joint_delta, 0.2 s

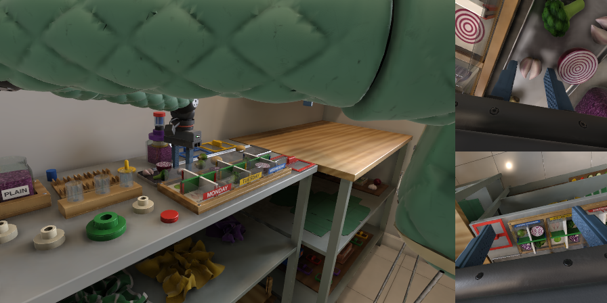R joints 99 38 -78 144 -73 95 -73, 411 -60 1109, 0 0 -100, 0 100 0, 110. L joints 90 39 -102 106 86 -79 -8, 742 121 870, 0 1 -100, 97 25 0, 39. Torso joints 648. Base. Camera 112 603 1164, 65 -71 -29, -72 -69 6

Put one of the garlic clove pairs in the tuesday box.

L495500498500494504497500 B500500500
